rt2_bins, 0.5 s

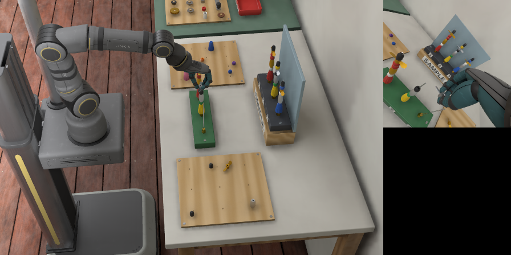R 451 -34 202, 0 -1 -100, 100 3 0, 5, tips 13 31 105, 20 50 105, 6 48 106. Base. Camera 360 -1191 1286, 3 67 -74, 100 -8 -3

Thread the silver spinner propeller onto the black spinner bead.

0 131 145 122 128 129 124 255 128 128 128 128 128 128 128 128 128 128 128 128
